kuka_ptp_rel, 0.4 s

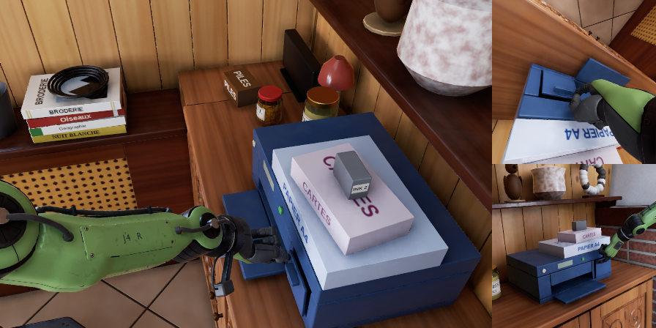R joints -23 46 74 -9 -85, 373 -591 145, 71 -69 -13, 25 42 -87, 0, tips 33 78 94, 29 111 121, 5 40 64, -10 38 59. Torso joints 944. Camera -90 -767 772, 63 38 -67, 52 -85 1

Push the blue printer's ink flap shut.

PTP_REL {A1 1.23, A2 -0.19, A3 -1.09, A4 -0.06, A5 -0.29}
SET_index({index_x 0.2, index_y -1.0, index_z 0.2})
